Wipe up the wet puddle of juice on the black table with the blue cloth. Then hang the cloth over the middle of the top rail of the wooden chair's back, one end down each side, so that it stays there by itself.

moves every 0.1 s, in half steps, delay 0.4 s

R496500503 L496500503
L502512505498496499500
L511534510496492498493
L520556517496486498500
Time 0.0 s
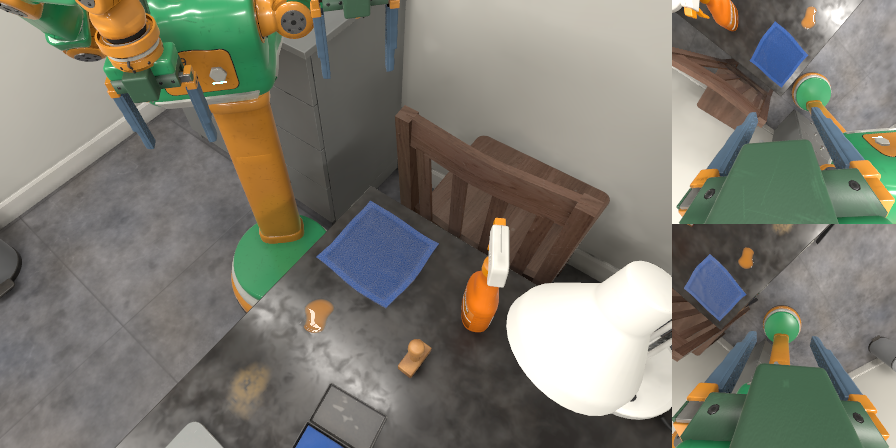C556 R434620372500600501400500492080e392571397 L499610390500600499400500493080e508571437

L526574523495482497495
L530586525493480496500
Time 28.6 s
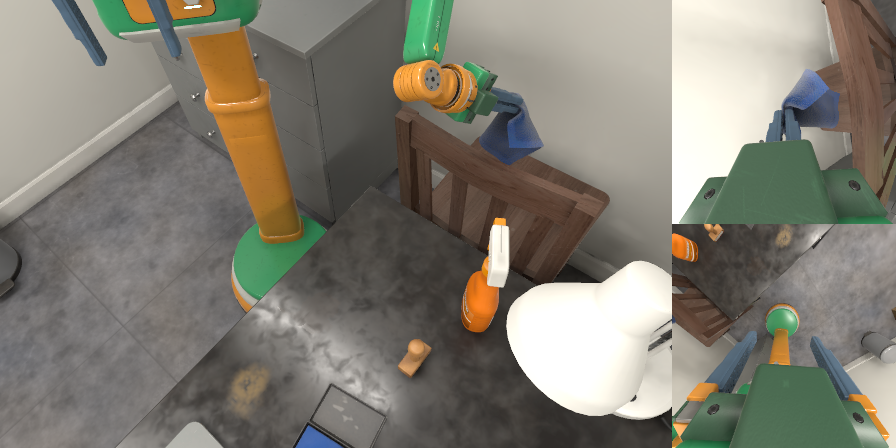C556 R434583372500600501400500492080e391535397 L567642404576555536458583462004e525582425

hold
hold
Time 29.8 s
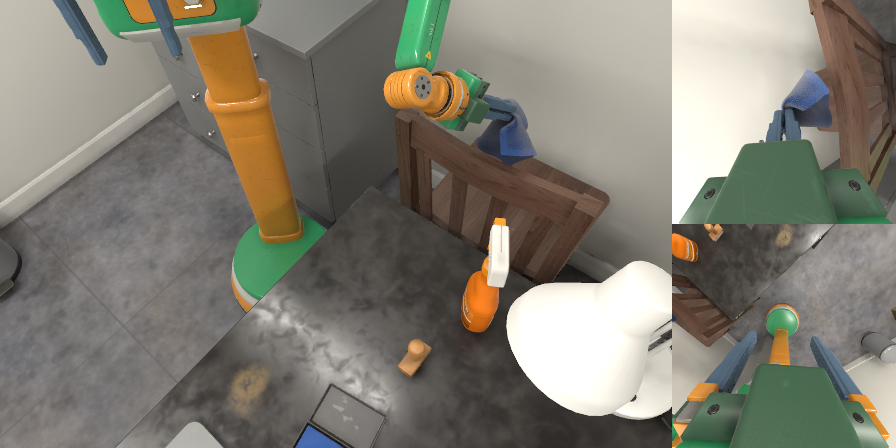C556 R434583372500600501400500492080e391535397 L562643398576556534457582462004e524583422

L486566488
L490568493
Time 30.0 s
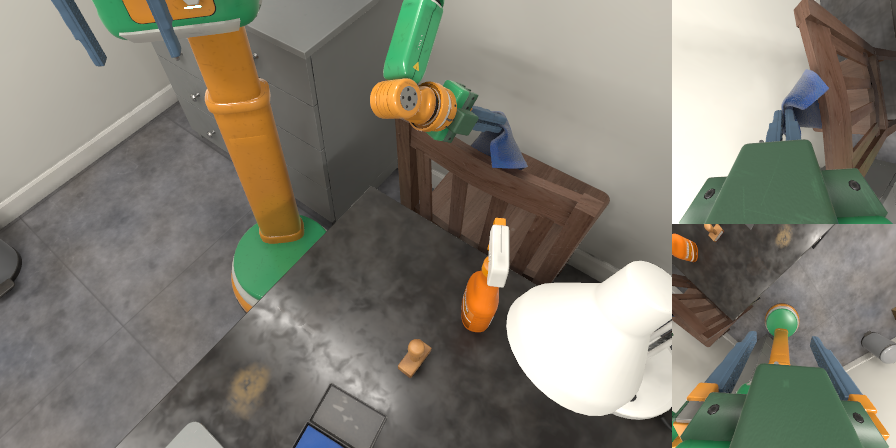C556 R434583371500600501400500492080e391535397 L557644393576557533456581462004e522584417

L492566494
L490562493
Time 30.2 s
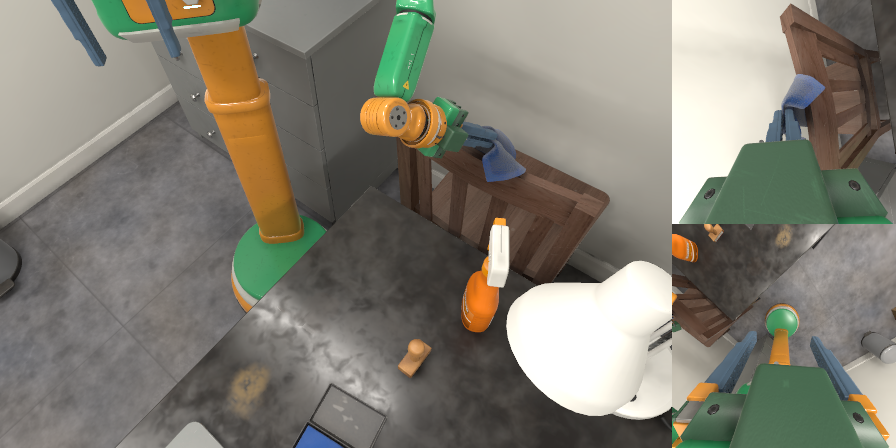C556 R434583371500600501400500492080e391535397 L554650389576557532455581462004e519585411

L490556493
L492548494
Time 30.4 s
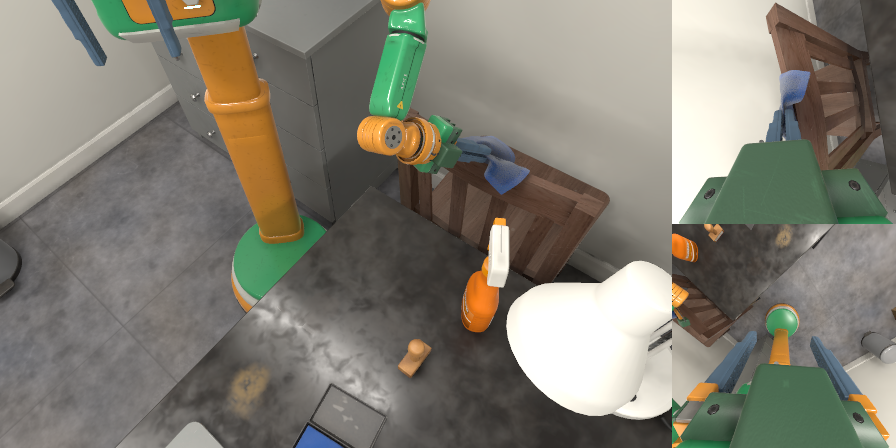C556 R434583372500600501400500492080e391535397 L553659388576557532455581462004e514592407

L494538495498502504500
L496520498
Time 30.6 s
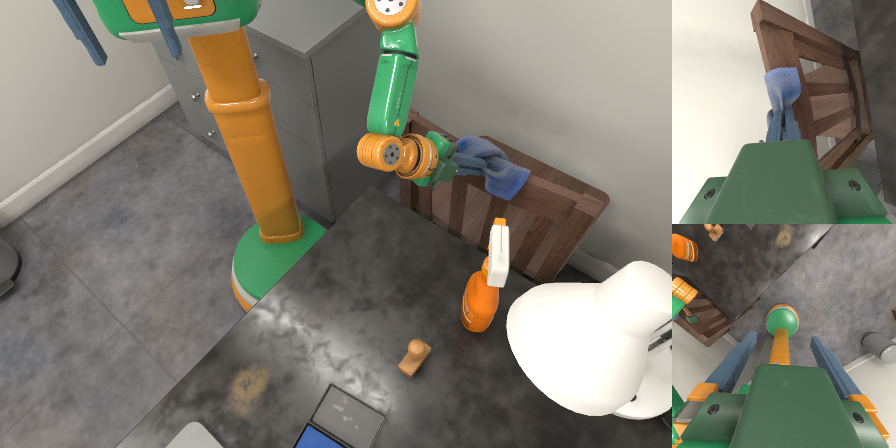C556 R435583372500600501400500492080e391535397 L552665387576557532455581462004e512594405

hold
hold
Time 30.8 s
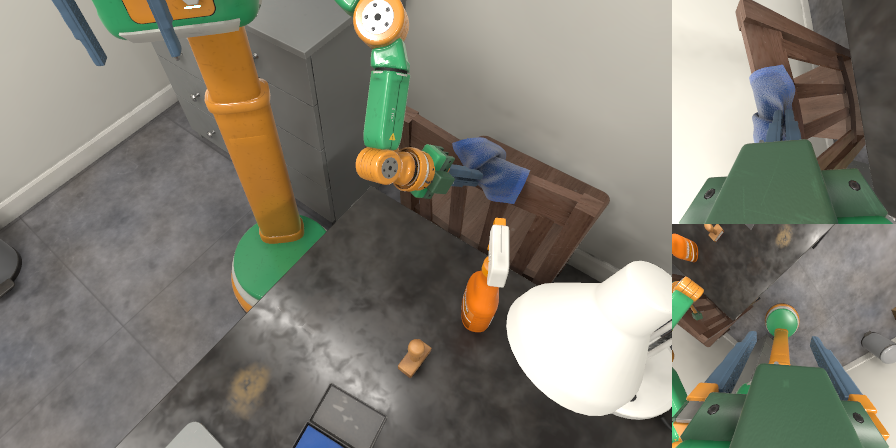C556 R434583371500600501400500492080e391535397 L551671386576557532455581462004e508599404

hold
L496498503
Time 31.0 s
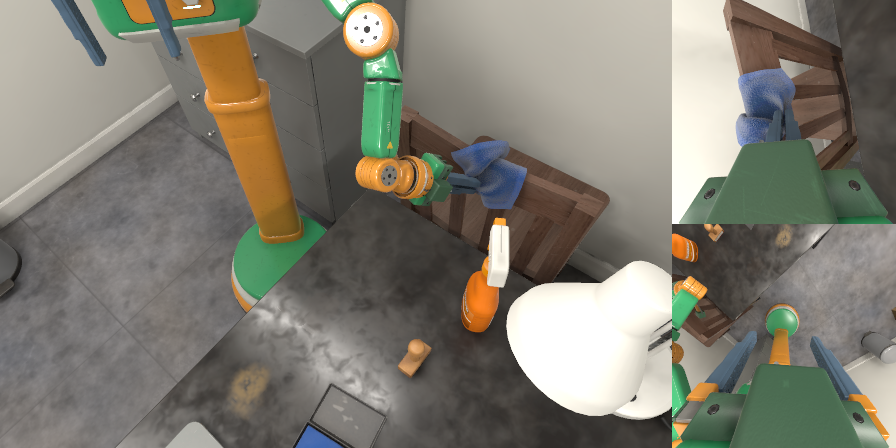C556 R434583371500600501400500492080e391535397 L551675386575558531454580462004e505603403

hold
hold
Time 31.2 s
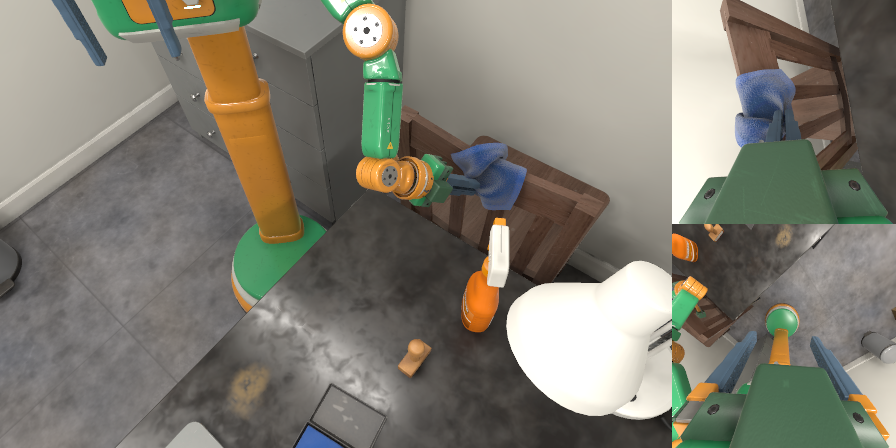C556 R434583372500600501400500492080e391535397 L551675386575559531454580462004e504603403

L496498503
hold
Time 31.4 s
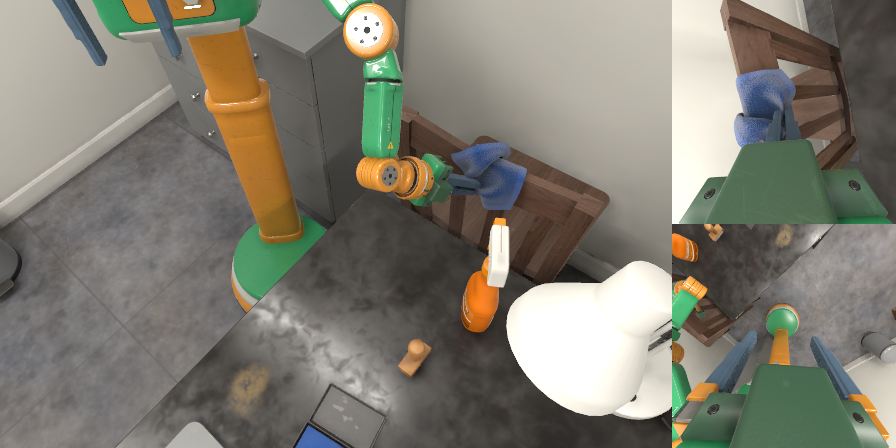C556 R434583372500600501400500492080e391535397 L551675386575559531454580462004e504603403

hold
hold
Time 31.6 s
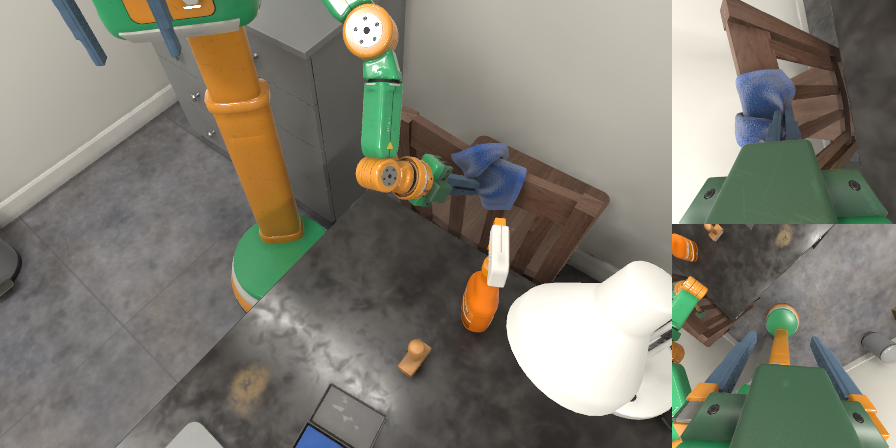C556 R434583371500600501400500492080e391535397 L551675386575559531454580462004e504603403

hold
hold
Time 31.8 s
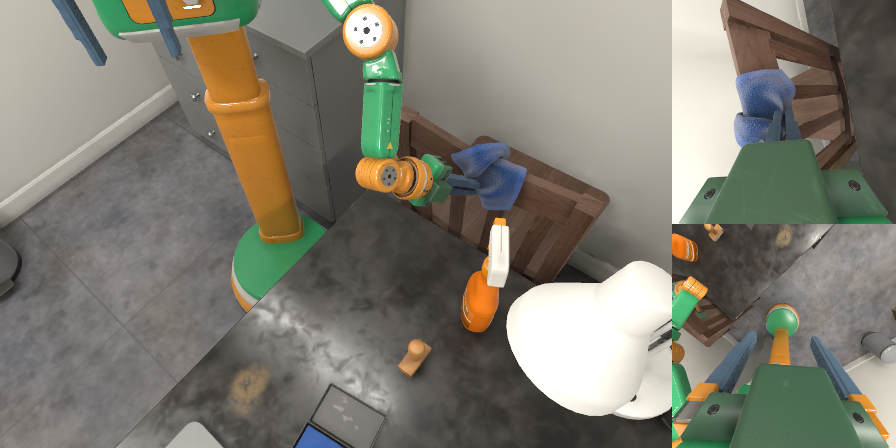C556 R434583372500600501400500492080e391535397 L551675386575559531454580462004e504603403

hold
hold
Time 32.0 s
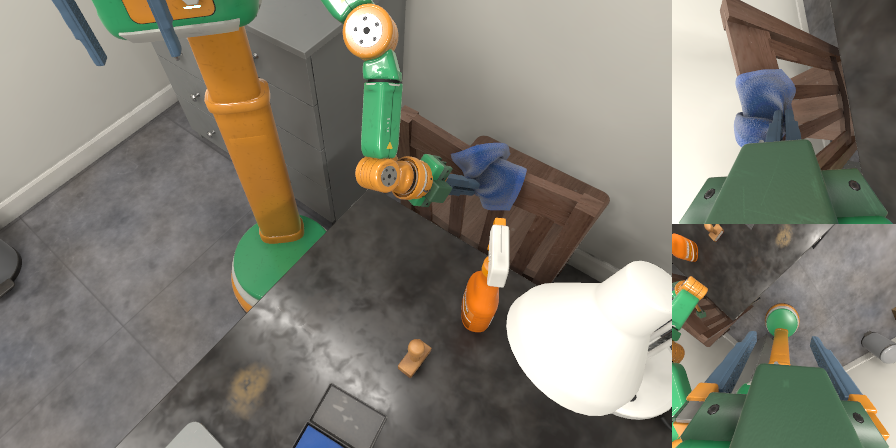C556 R434583372500600501400500492080e391535397 L551675386575559531454580462004e504603403

hold
hold
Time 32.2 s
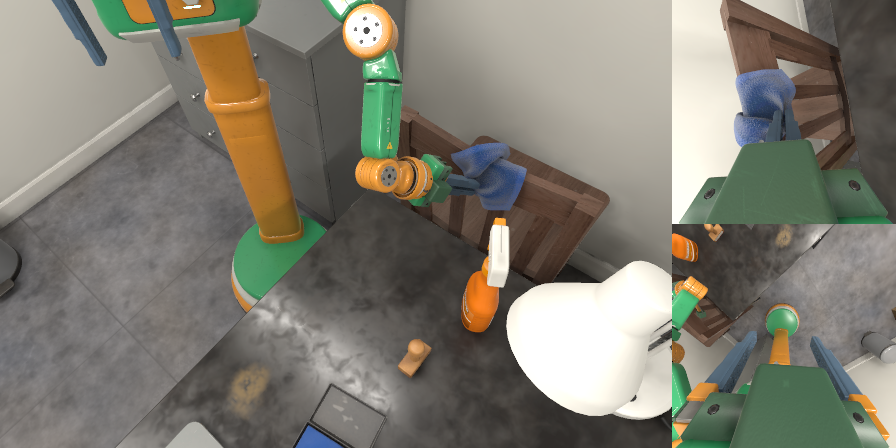C556 R434583372500600501400500492080e391535397 L551675386575559531454580462004e504603403

hold
hold
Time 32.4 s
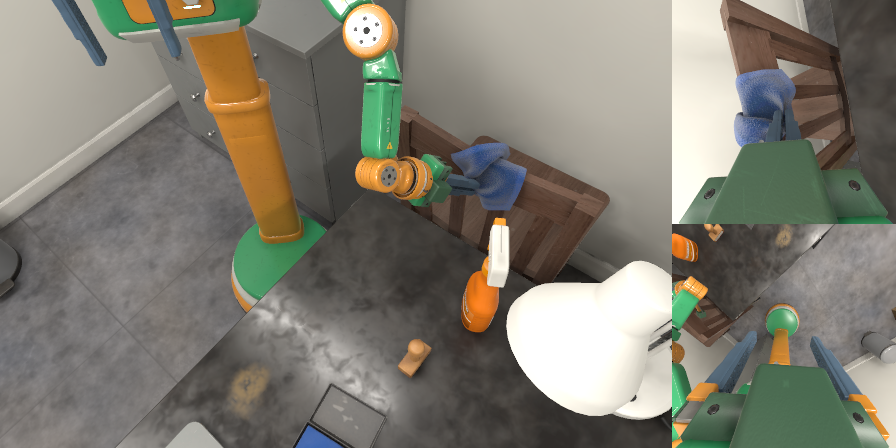C556 R434583372500600501400500492080e391535397 L551675386575559531454580462004e504603403

hold
hold
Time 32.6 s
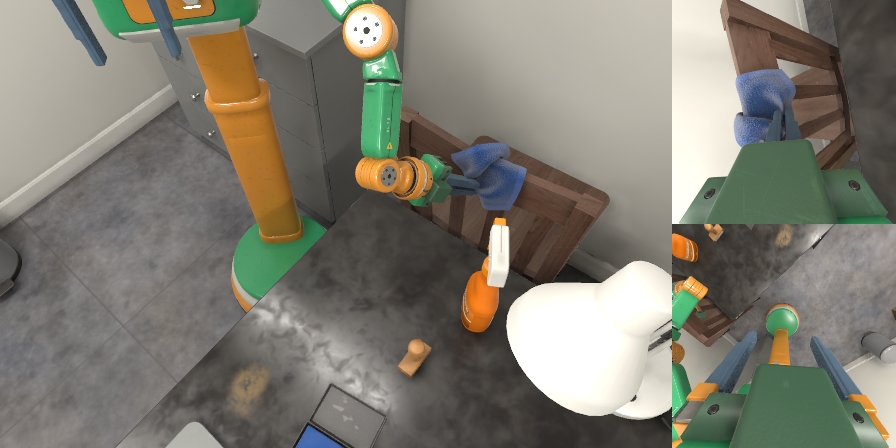C556 R434583372500600501400500492080e391535397 L551675386575559531454580462004e504603403

L498498504501500498518
hold
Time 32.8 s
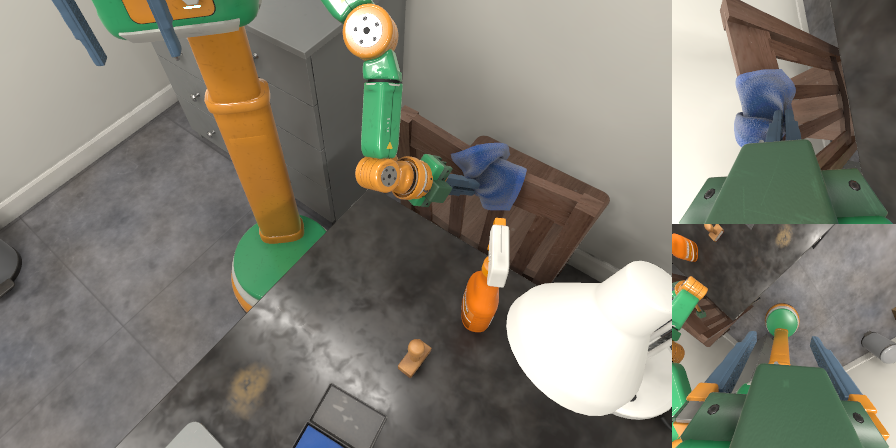C556 R434583372500600501400500492080e391535397 L551675386575559531454580462004e504603403

hold
hold
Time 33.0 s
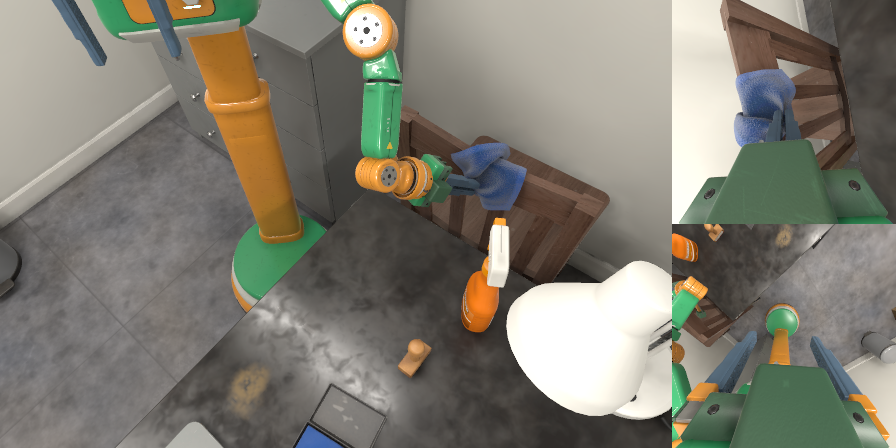C556 R434583372500600501400500492080e391535397 L551675386575559531454580462004e504603403

L488500498498500499507
L469504491
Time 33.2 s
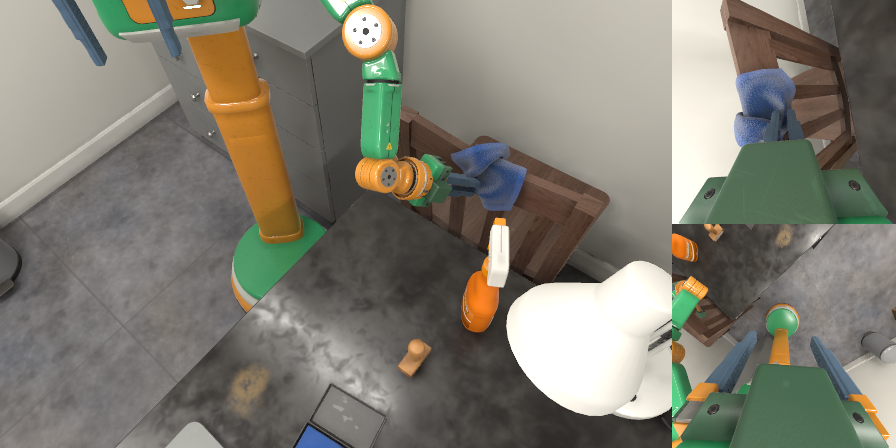C556 R434583372500600501400500492080e391535397 L551675386575558531454580462019e504603402

L452498484500500500508
L443484479
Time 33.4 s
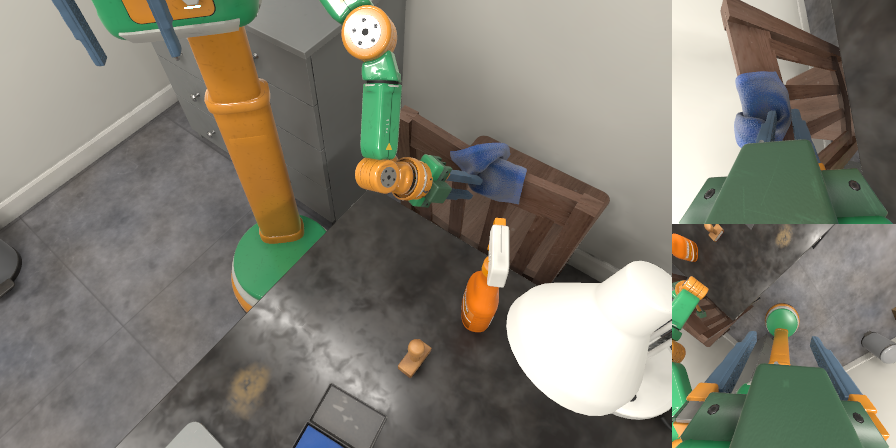C556 R434583371500600501400500492080e391535397 L551675386575558531454580462022e504603402

L443470479500500500505
L446460483e497476480
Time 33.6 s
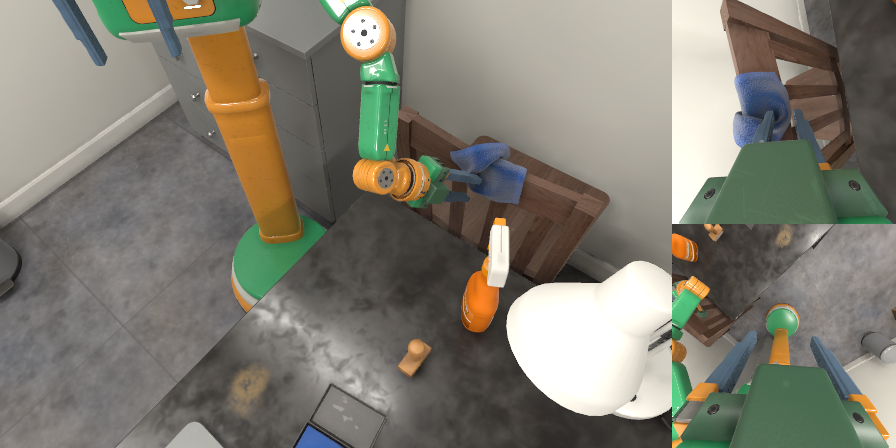C556 R435583372500600501400500492080e391535397 L549676385575558531454580461029e503604402

L456460489500500500503
L468468492
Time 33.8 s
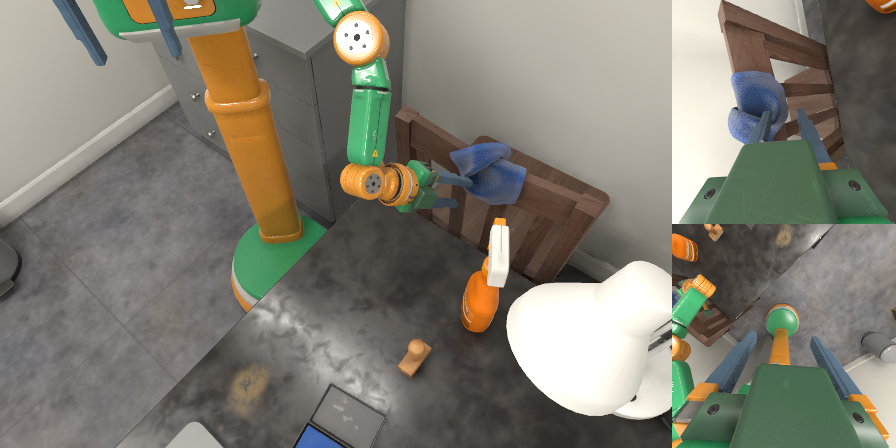C556 R434583372500600501400500492080e391535397 L544675383575558531454580462037e501604401

L479480496
hold
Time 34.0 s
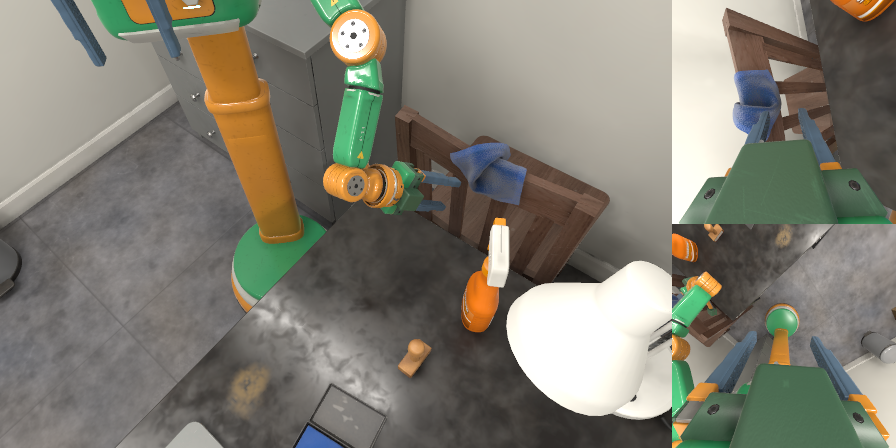C556 R434583371500600501400500492080e391535397 L537672380575558531454580462042e500603399

hold
L498498504
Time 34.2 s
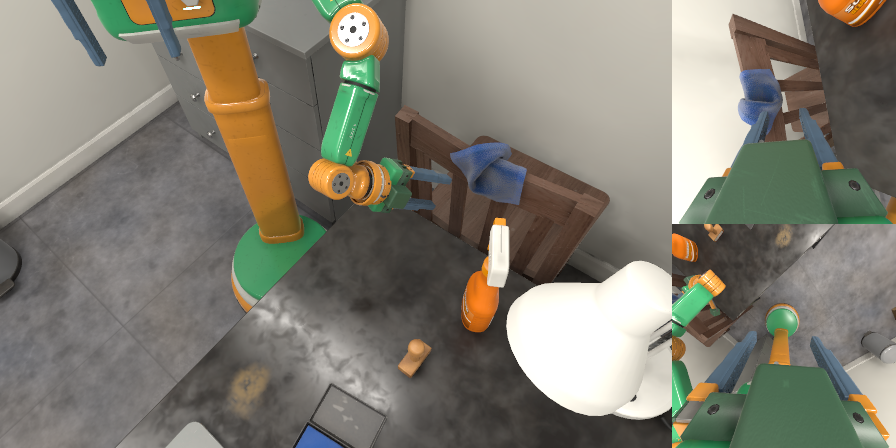C556 R434583371500600501400500492080e392535398 L533668378575558531454580462045e500600397

hold
hold
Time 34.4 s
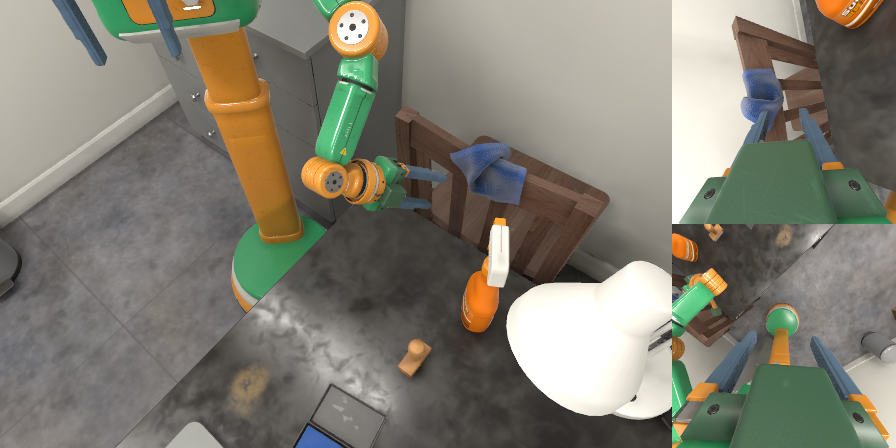C556 R434583372500600501400500492080e392535398 L531666377575558531454580462045e500599396

hold
hold
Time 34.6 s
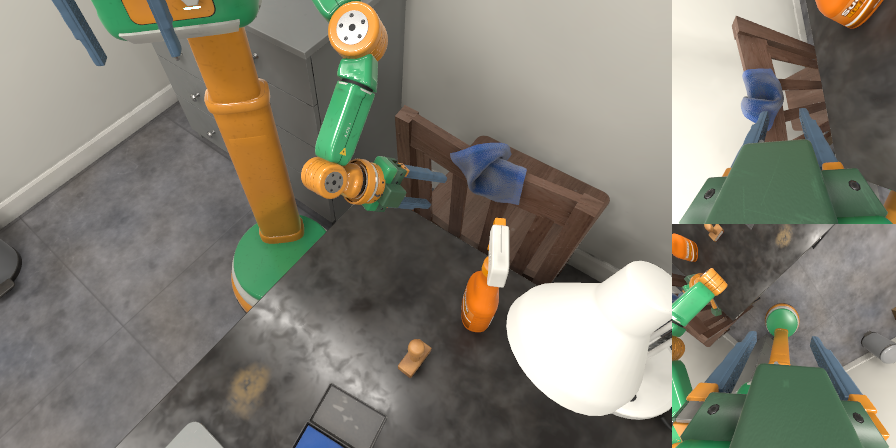C556 R434583372500600501400500492080e392535397 L531666378575558531454580462045e500599396

hold
hold
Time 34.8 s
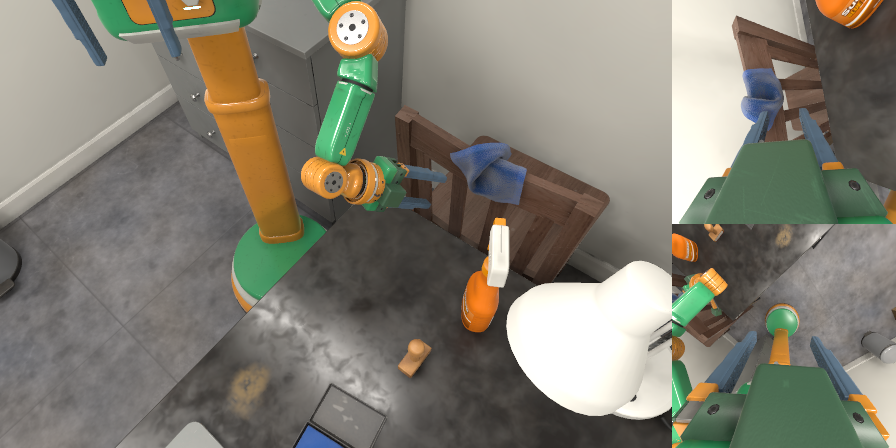C556 R434583372500600501400500492080e392535397 L531666378575558531454580462045e500599396

hold
hold
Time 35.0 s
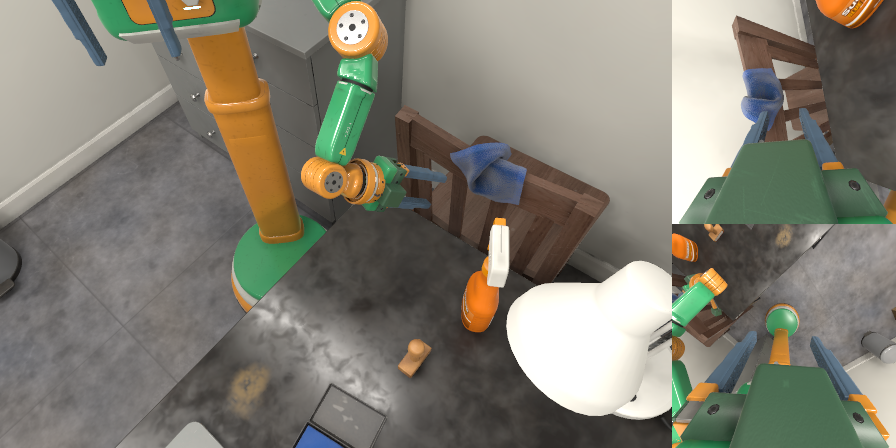C556 R434583372500600501400500492080e392535398 L531666378575558531454580462045e500599396

hold
hold
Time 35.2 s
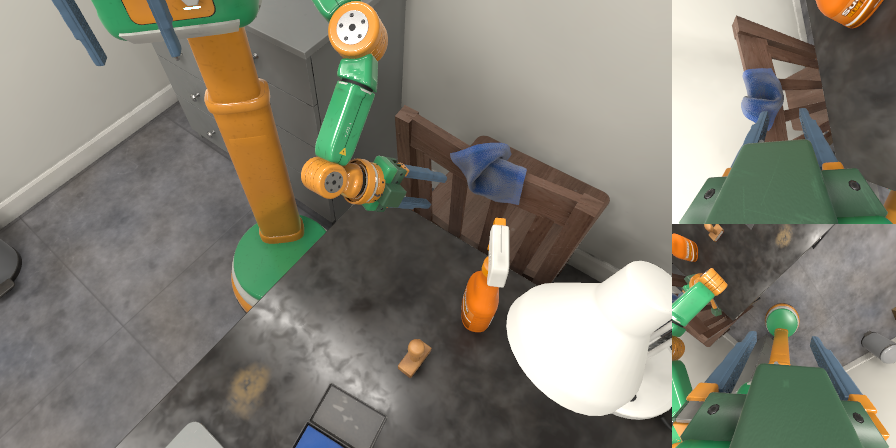C556 R434583372500600501400500492080e392535398 L531666378575558531454580462045e500599396

hold
hold
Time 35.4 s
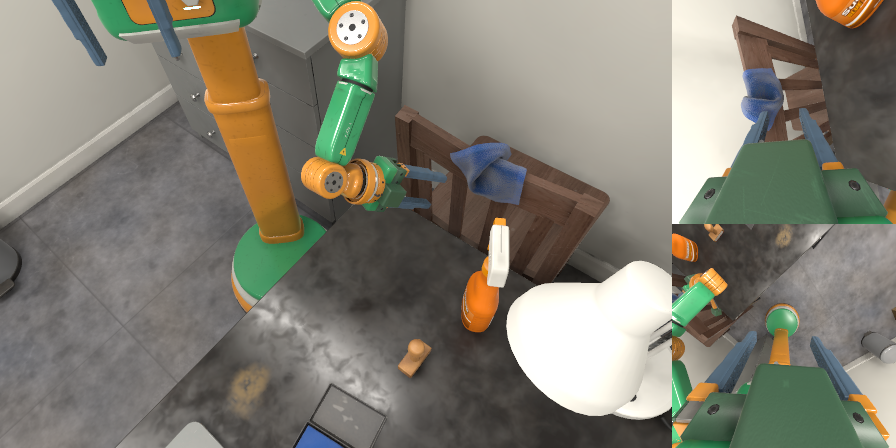C556 R434583372500600501400500492080e392535398 L531666378575558531454580462045e500599396

hold
hold
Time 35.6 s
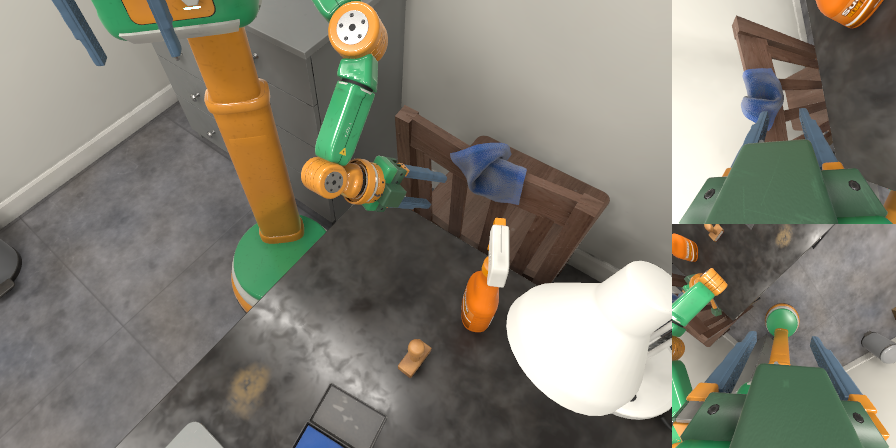C556 R434583372500600501400500492080e392535398 L531666378575558531454580462045e500599396

hold
hold
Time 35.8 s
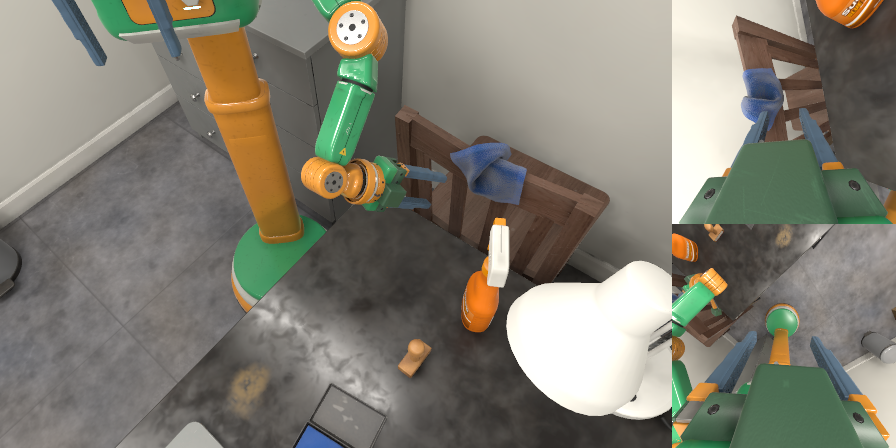C556 R434583372500600501400500492080e392535398 L531666378575558531454580462045e500599396

done
